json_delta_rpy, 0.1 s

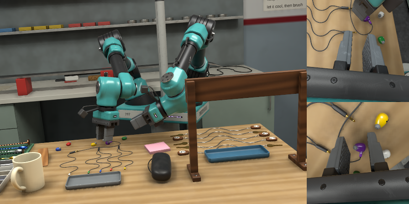R 781 74 33, 19 -7 -98, -28 -96 1, 30. L 752 198 90, 31 -84 -43, -94 -35 0, 20. Camera 1865 781 466, -89 -40 -23, -40 91 -7

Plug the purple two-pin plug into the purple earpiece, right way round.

{"right": {"position": {"x": -6.7, "y": 2.1, "z": 12.0}}}
